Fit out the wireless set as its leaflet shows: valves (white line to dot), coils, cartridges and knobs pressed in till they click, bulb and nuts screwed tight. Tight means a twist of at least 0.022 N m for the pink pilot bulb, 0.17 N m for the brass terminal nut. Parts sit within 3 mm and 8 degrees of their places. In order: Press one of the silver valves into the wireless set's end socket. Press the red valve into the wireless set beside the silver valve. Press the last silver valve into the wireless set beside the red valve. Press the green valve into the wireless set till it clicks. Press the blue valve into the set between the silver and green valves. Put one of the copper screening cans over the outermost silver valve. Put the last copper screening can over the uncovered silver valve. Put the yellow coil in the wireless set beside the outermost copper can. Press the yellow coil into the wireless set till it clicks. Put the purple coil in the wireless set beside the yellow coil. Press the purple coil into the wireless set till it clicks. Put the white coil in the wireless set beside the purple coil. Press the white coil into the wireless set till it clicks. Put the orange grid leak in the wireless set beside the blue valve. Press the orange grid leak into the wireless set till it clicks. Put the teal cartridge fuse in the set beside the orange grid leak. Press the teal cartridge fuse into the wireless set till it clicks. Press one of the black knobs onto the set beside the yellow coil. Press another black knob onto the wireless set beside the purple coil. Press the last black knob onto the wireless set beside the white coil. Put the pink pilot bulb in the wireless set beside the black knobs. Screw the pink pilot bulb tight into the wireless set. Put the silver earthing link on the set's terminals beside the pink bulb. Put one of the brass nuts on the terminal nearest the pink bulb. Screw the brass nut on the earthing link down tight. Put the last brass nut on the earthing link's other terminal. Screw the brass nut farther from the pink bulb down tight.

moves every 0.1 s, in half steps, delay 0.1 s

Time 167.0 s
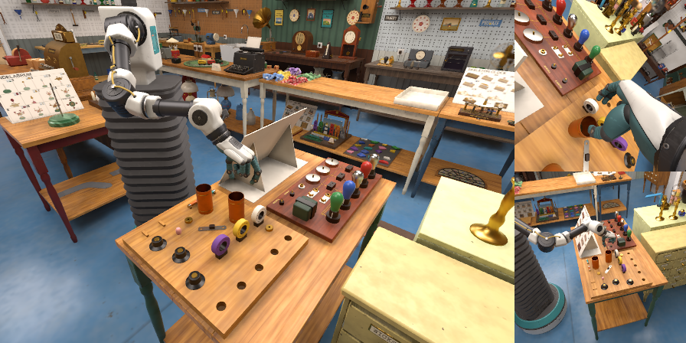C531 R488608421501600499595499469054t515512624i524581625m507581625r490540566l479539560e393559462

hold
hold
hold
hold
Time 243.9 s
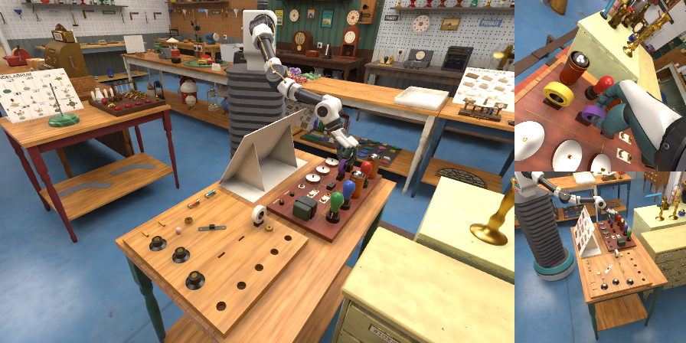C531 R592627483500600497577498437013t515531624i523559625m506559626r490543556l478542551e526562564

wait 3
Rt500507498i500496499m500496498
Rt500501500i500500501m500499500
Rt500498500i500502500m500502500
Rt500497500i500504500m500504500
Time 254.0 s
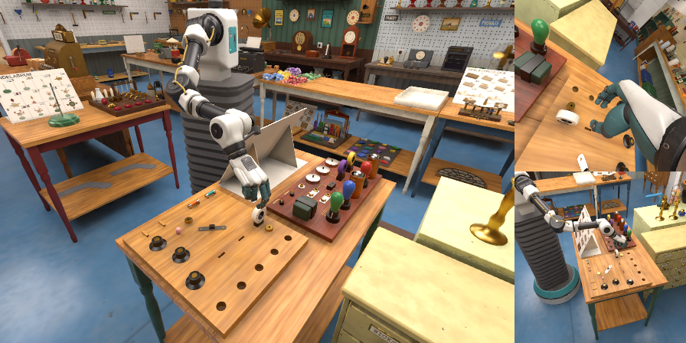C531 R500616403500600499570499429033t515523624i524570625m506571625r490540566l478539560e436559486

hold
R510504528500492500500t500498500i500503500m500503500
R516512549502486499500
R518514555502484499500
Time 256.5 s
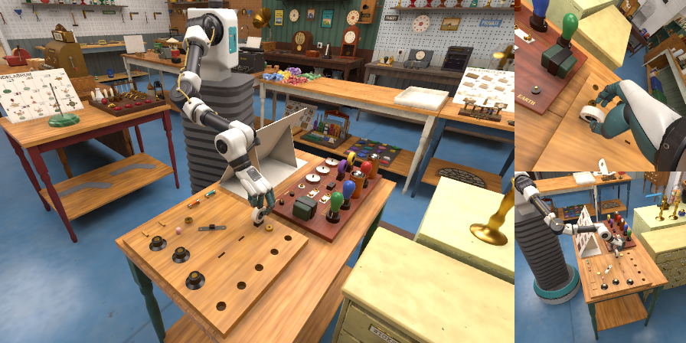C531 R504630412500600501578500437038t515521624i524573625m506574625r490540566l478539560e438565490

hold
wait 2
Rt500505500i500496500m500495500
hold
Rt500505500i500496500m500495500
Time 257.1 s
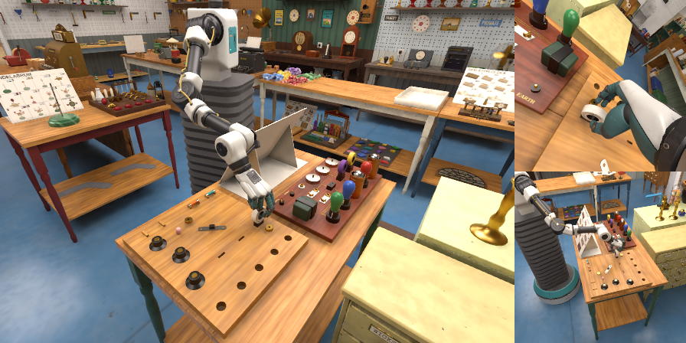C531 R504632412500600500578500437035t515522624i524572625m506572625r490540566l478539560e439566491

Rt500504500i500496500m500495500
Rt500503500i500496500m500495500
Rt500503500i500496500m500495500
Rt500504500i500495500m500495500
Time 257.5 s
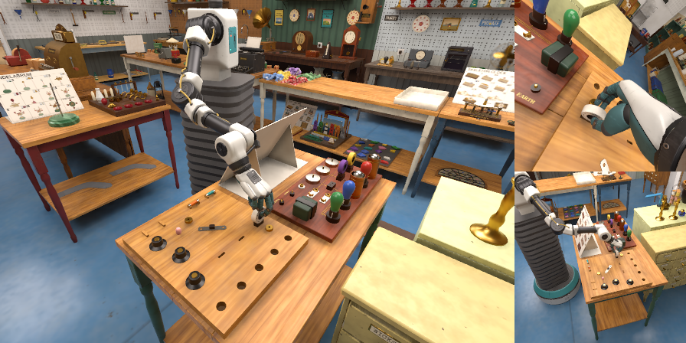C531 R504632412500600500578500437023t515528624i524567625m506565625r490540566l478539560e439566491

Rt500504500i500495500m500495500
Rt500504500i500495500m500495500
Rt500499500i500495500m500500499
Rt500503499i500499500m500498499
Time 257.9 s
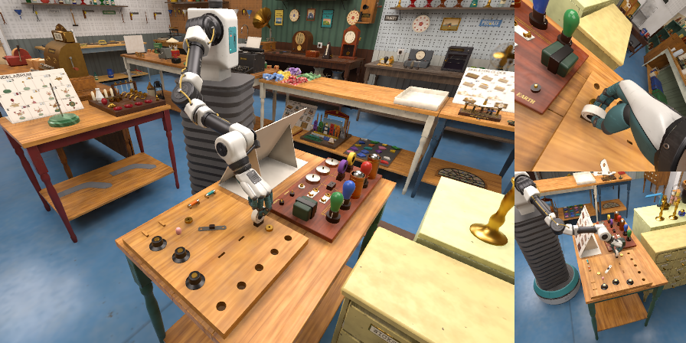C531 R504632412500600500578500437016t515530625i524561625m506561626r490540566l478539560e439566491

Rt501510497i499498499m500495498r500500498l501501498
Rt501516495i499495498m500492497r500500497
Rt501517495i499493497m500492496r500500497l501501497
Rm499492496r500500497
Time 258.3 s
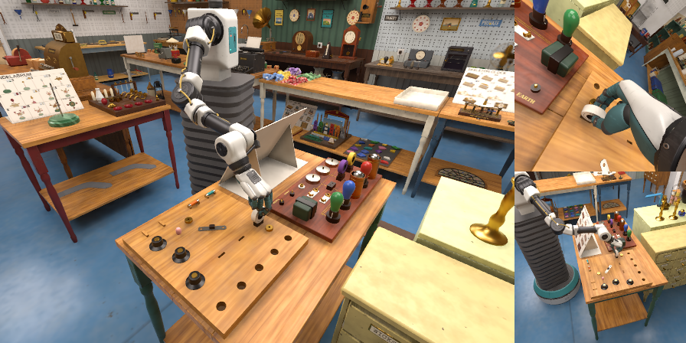C531 R504632412500600500578500437014t515531624i524561625m506560625r490540565l479540558e439566491

Rr500500497l500500498
R499480504m499492497r500500497l500500498
R499450504r500500497l500500498
R497418499
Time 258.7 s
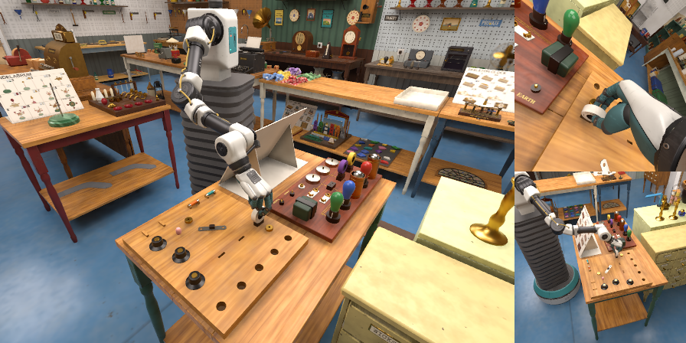C531 R504631412500600501578500437013t515532624i524560625m506560625r490540561l479540555e438566491

R492398496500504500500r500501497l500501498
R478398484500512500500
R460410467500520500500
R444430451500528500500t501515495m500491496r500501498l500501498
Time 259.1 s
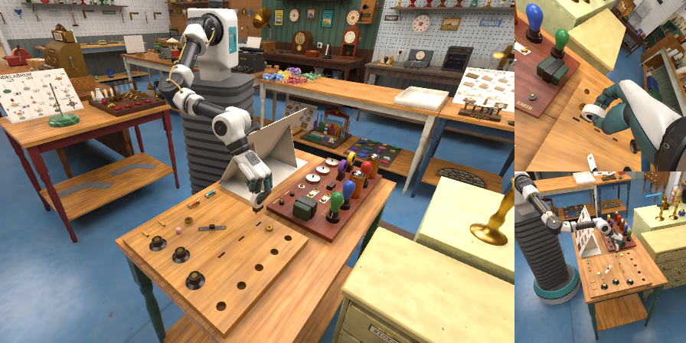C531 R502613410500600500575500434013t515532624i524560625m506560625r490541558l478541553e429556485

R435450444500534500500
R432464442501536502500
R435472446501534502500r500502499
R454478463500524500500
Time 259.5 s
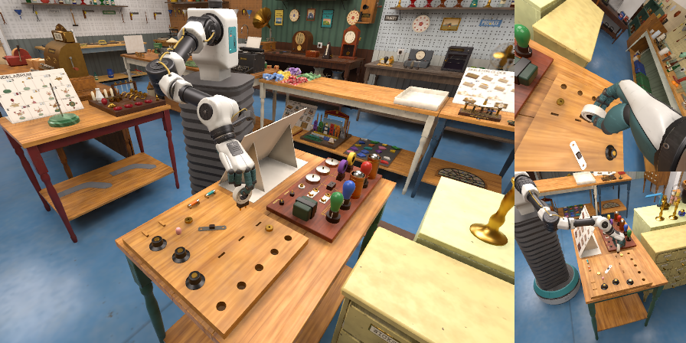C531 R490603399500600500559500419013t515532624i524560625m507560625r490542556l478542551e423544481

R475486483498512501500
hold
hold
hold
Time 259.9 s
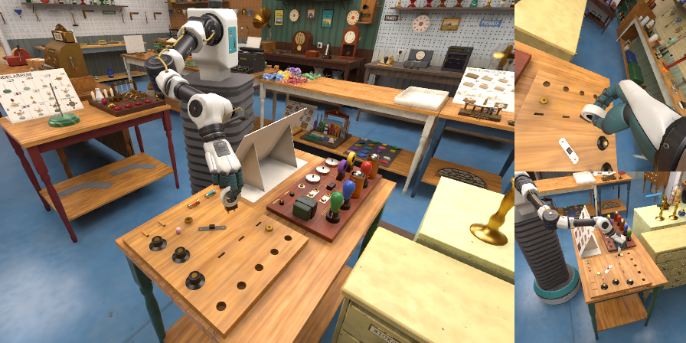C531 R484601394500600500550500413013t515532624i524560625m507560625r490543556l478542551e423542480

hold
B500501501
B502507507
B505519518
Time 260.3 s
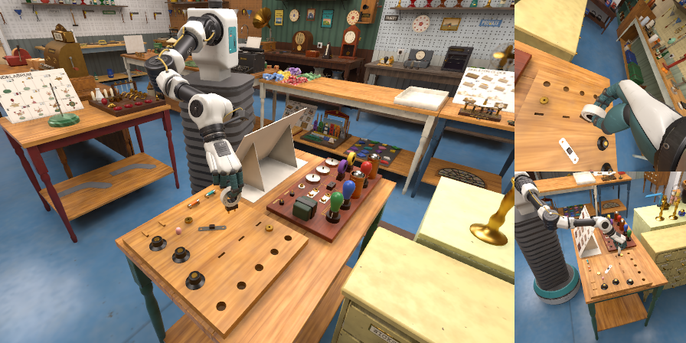C531 R485601394500600500550500414013t515532624i524560625m507560625r490543556l478542551e423542480

B507532530
B509543541
B512553550
R499492511 B513558555
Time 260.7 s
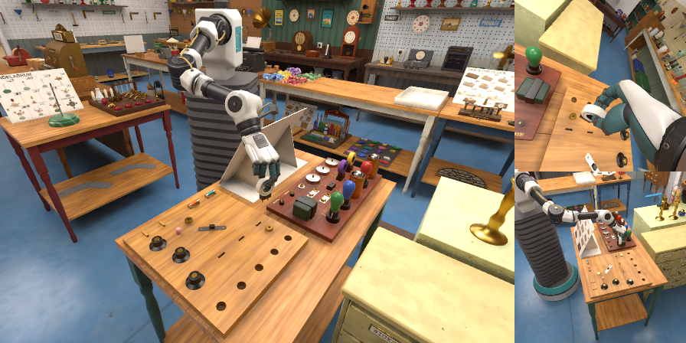C531 R514601411500600500559500419013t515532624i524560625m507560625r490543556l478542551e440541488

R494496506 B512560557
R490498501 B512559556
R489496499 B511554551
R493496498 B510546544
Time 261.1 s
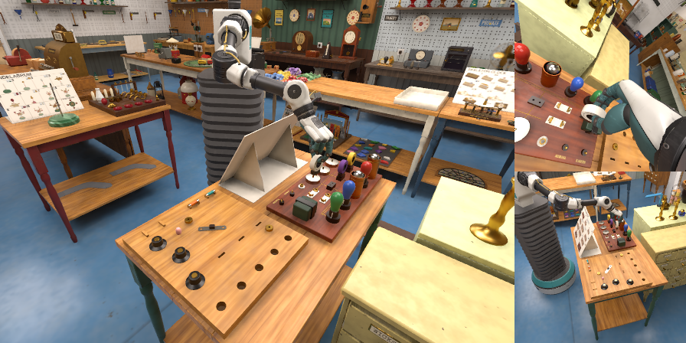C531 R558601447499600500572500430013t515532624i524560625m507560625r490543556l478542551e471541510

R496496499 B507534533
R496500495 B505522522
B502509509
hold
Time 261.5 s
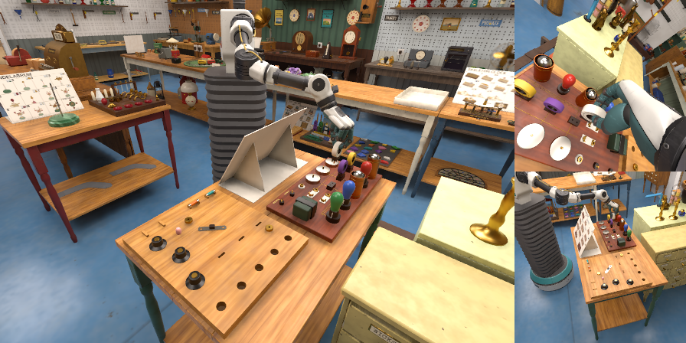C531 R578600469500600499578500437013t515532624i524560625m507560625r490543556l478542551e490542526

hold
hold
hold
hold
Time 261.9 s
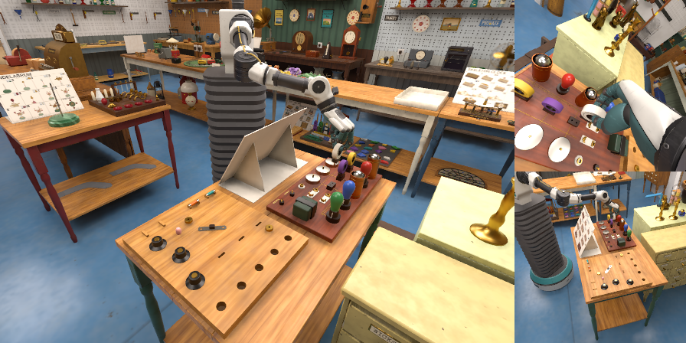C531 R577601467500600500577500437013t515532624i524560625m507560625r490543556l478542551e490542527

hold
hold
hold
R498528501498500501500
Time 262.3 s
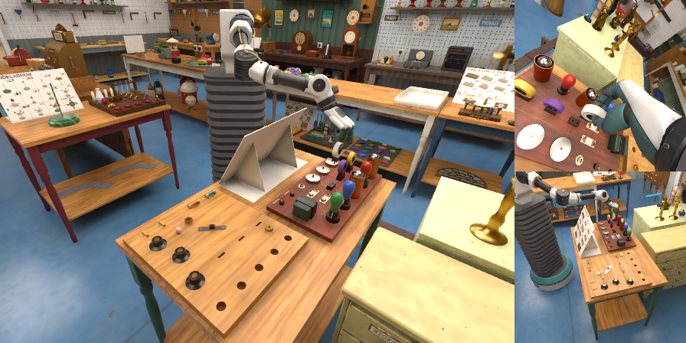C531 R578601468500600500578500437013t515532624i524560625m507560625r490543556l478542551e490542527

R498558501
R499578503499498503500
R501568502497498503500
R501556504
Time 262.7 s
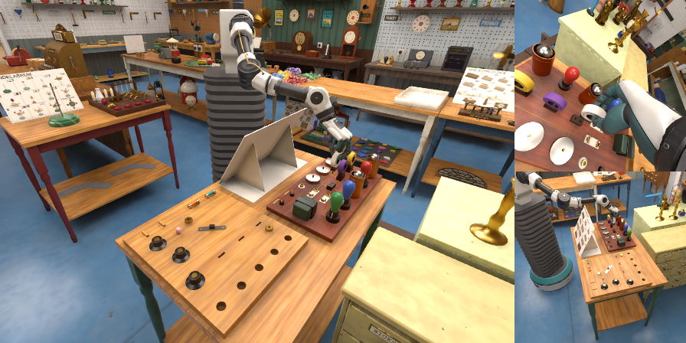C531 R578613467498600499578501437013t515532624i524560625m507560625r490543556l478542551e494551531

R499542503496498501500
R497522503
Rt502515495i499494498m499490495
hold
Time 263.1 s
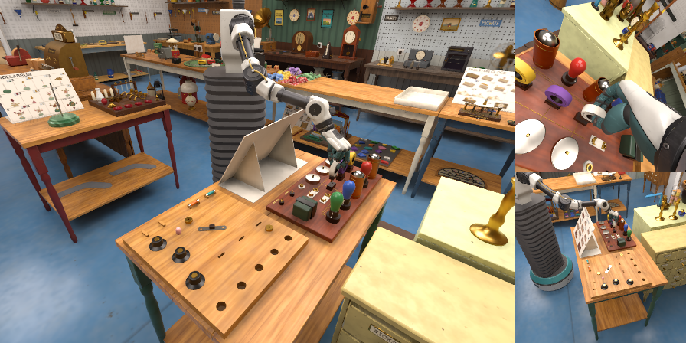C531 R578621467498600497579500438013t515532624i524560625m507560625r490543556l478542551e499558536

R499494503
R499494503
hold
hold
R497496503
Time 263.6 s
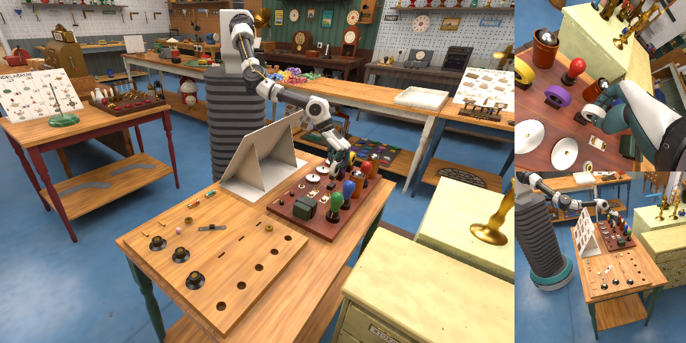C531 R578621467498600497579500438013t516532624i524560625m506559625r490543556l478542551e500558536

R496500501
R498504501500498500500
R498506501
R499506503500498500500
R497504503
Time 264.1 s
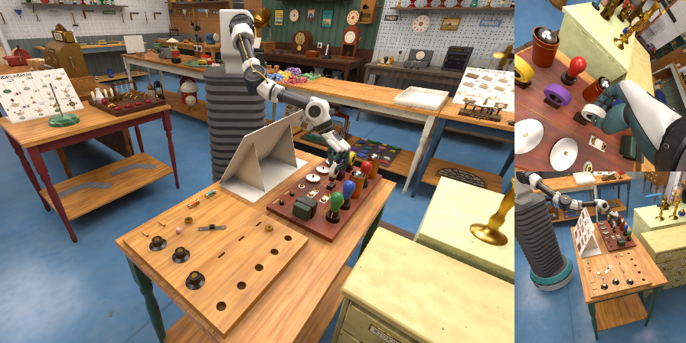C531 R578622466498600497579500439013t516532624i524560625m506559625r490543556l478542551e501558537

R497504503
R497504503
R497504505t500515495m499491496
R499504504
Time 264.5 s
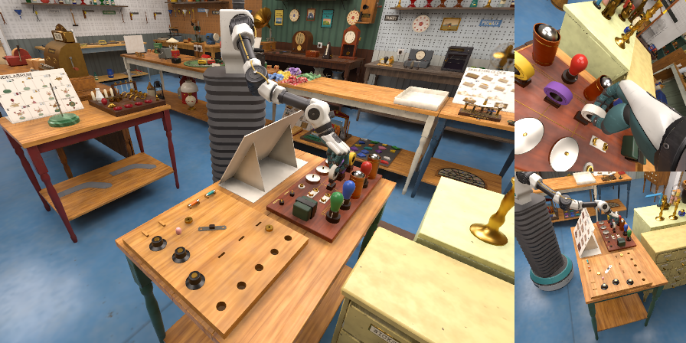C531 R577624466498600497580500439013t516532624i524560625m506559625r490543556l478542551e502559537

R499504504
R497504503
R497504503
R497502505
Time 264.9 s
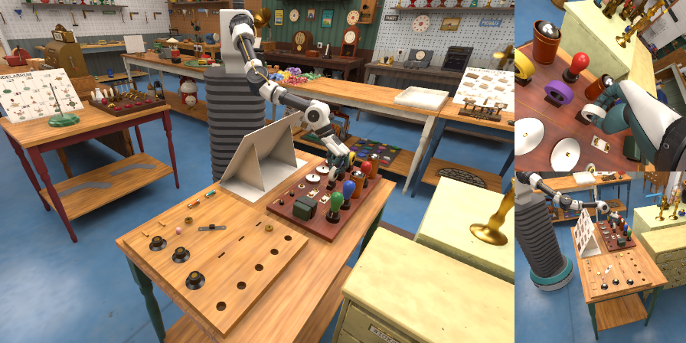C531 R578626466498600497579500439013t516532624i524560625m506559625r490543556l478542551e504560538

R497502505
hold
hold
hold
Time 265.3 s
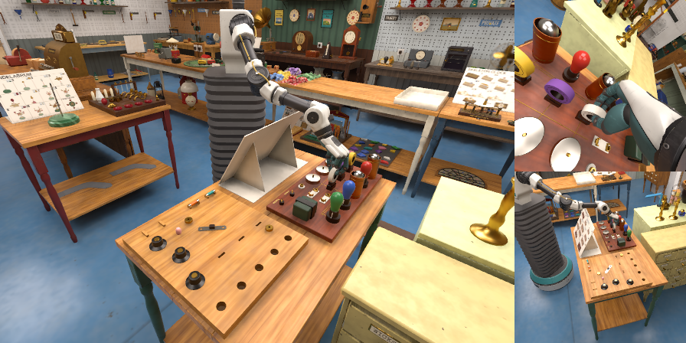C531 R578627466498600497579500439013t515532624i524560625m506559625r490543556l478542551e505560539

Rt500507498i499497499m500495498
Rt500499500i500499500m500499500
Rt500498500i500502500m500502500
Rt500497500i500504500m500504500
hold
Rt500499500m500503500
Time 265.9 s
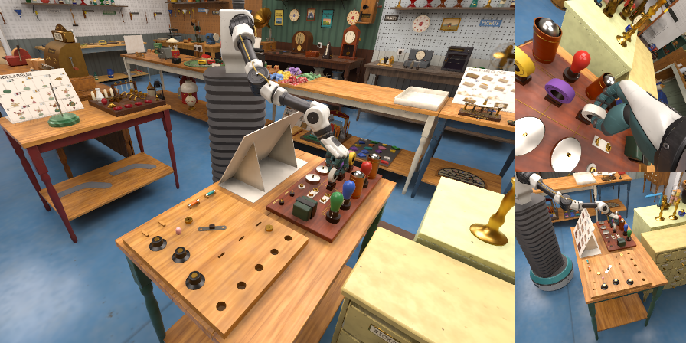C531 R577627466498600498579500439019t515529624i524563625m506562625r490543556l478542551e505560539

Rm500502500r500499502l500500503
R499492504i500501500m500502500r500498506l501498505
R499486503r500498504l500499503
R499476504r500498506l501498504
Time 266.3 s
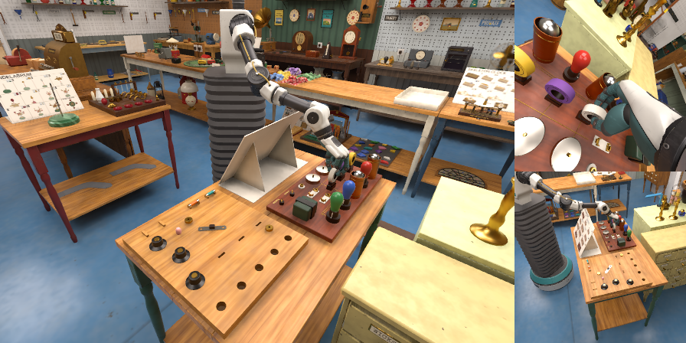C531 R578627466498600497579500439022t515528624i524565625m506565625r490542560l478540555e505560539

R497468505r500499505l501499504
R497464505l501499503
R497472505l500500502
R497484505r500500501
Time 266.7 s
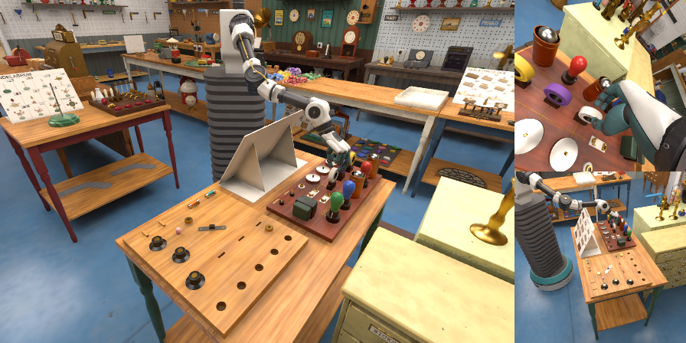C531 R578622466498600497580500439022t515528624i524565625m506566625r490540565l479539559e501559537

hold
hold
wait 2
R497494505
hold
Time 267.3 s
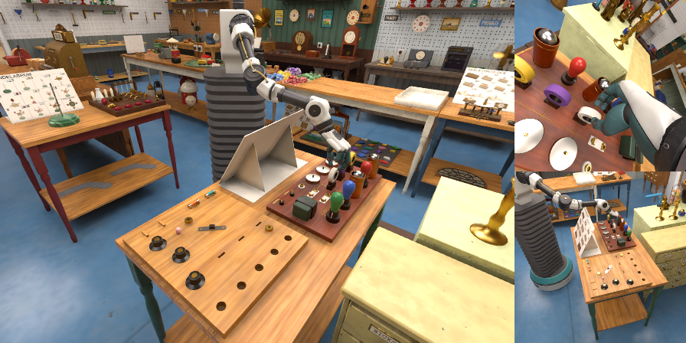C531 R578621466498600497579500439022t515528624i524565625m506566625r490540566l479539559e500558536

hold
hold
Rt500504500i500496500m500495500
hold
Rt500504500i500496500m500495500
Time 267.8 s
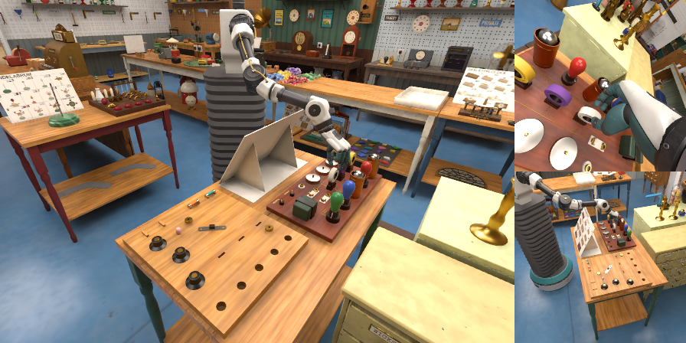C531 R578621466498600497579500439018t515530624i524563625m506563625r490540566l479539559e500558536

Rt500503500i500496500m500495500
Rt500503500i500496500m500495500
Rt500503500i500496500
Rt500504500i500497500
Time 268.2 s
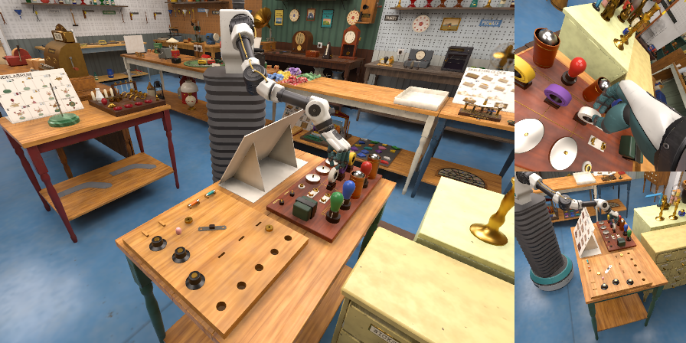C531 R578621466498600497579500439008t515534624i524558625m506557625r490540566l479539559e500558536

Rt499500500i500501500
Rt500504499i499498500m500497499r500500499l500500499
Rt500502500i500499500m501500500r500500501l501500500
Rt501505499i500498499m500498499r499500500
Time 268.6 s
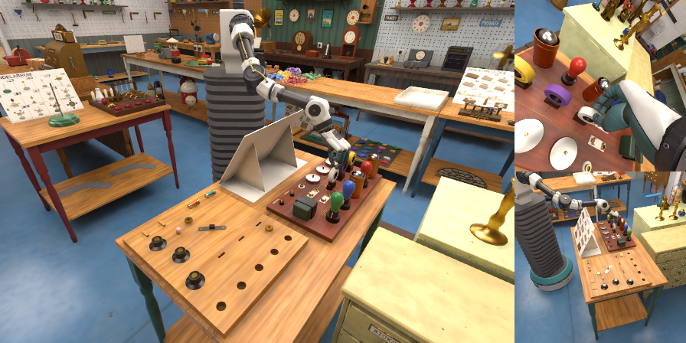C531 R578621466498600497579500439003t515537624i523556625m506554625r490540565l479539559e500558536

Rt501510497i499495498m500496498r500500497l500500498
R497498505t500501500i500499500m500499500r499500500l499500500
R497502505t500504499i500498500m500499500r500500499l500500499
R499506504t499495502i501502501m500503501r500500502l500500502
